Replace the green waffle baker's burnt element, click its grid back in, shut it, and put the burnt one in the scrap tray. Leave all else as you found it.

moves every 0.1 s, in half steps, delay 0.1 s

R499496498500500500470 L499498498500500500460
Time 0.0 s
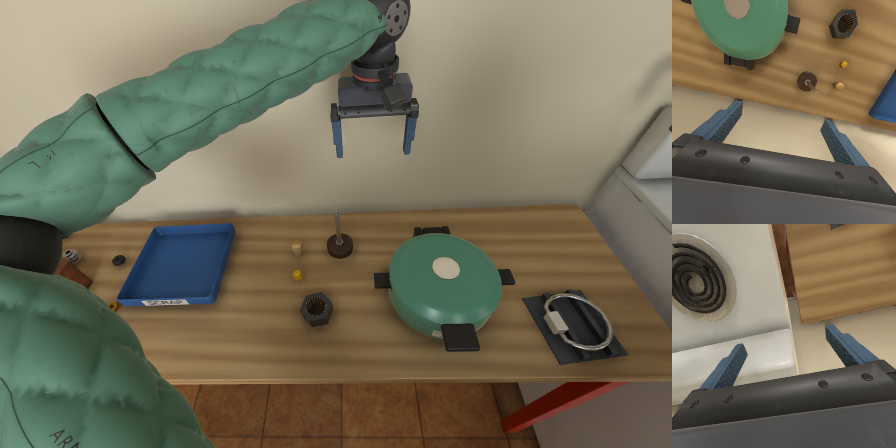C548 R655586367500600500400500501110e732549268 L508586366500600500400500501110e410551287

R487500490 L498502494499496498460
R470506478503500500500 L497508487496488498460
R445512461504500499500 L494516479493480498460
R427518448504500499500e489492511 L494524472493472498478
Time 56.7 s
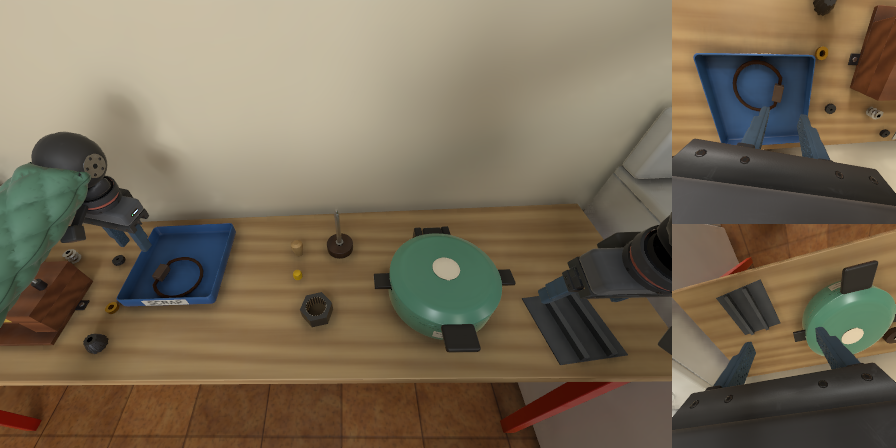C548 R577608302500597526400500501085e698519283 L383620345488599503403488521040e370595223

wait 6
L502494499
hold
hold
hold
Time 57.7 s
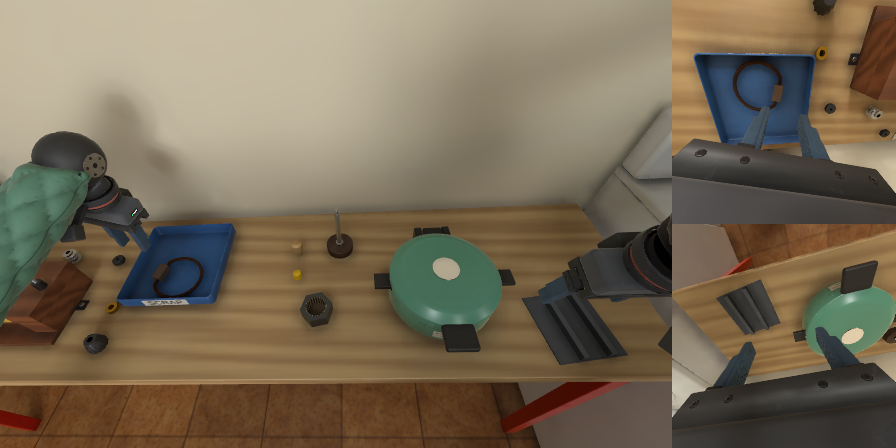C548 R577608302500597526400500501085e698519283 L383620346488599503403488521040e370595223

hold
hold
hold
hold
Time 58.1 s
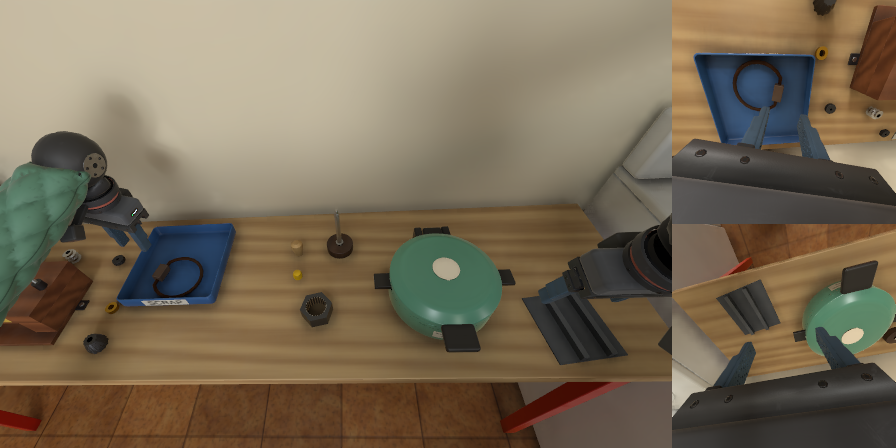C548 R577608302500597526400500501085e698519283 L383620346488599503403488521040e370595223

done
